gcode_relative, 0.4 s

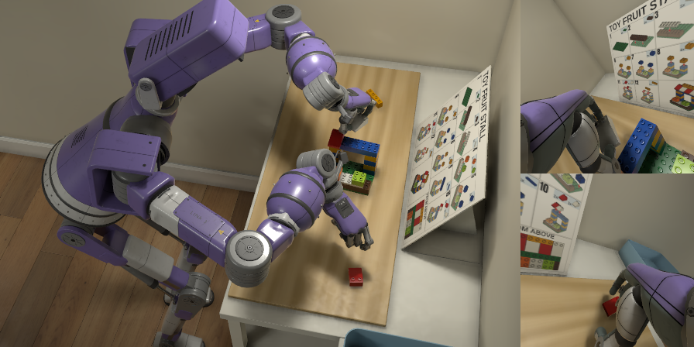R 561 -162 79, 4 -3 -100, 70 -71 5, 38, tips 15 10 114, 15 84 115, 6 43 74, -10 40 66. L 562 134 159, 4 3 -100, -67 -74 -5, 26, tips 16 -20 107, 16 -77 108, 6 -46 63, -10 -43 56. Base. Camera 507 -1076 1498, -10 61 -79, 99 10 -5

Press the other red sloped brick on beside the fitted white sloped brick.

T1 G91 G1 X9.6 Y-57.8 Z-27.1 A-0.9 B-0.4 C-30.5 S38.6
T2 G91 G1 X-12.3 Y-25.6 Z-24.3 A0.3 B0.1 C24.8 S11.6
